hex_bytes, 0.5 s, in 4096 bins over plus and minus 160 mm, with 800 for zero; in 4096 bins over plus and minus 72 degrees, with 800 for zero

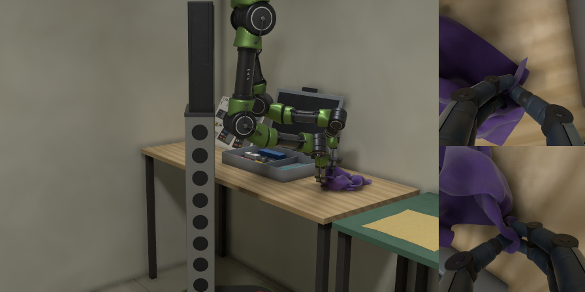R 435 654 2217, 12 92 36, -38 38 -84, 0, tips 0 -6 144, 12 7 145, -12 6 146. L 488 634 2353, 0 100 0, -21 0 98, 0, tips 0 3 146, 12 -5 147, -12 -8 148. Base. Camera 712, 0 23 97, 100 0 0

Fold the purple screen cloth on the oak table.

7B27A36F07C68037D1FFF8008008008008008008008008007E380A6F58B7723647FFF800800800800800800800800800800800800
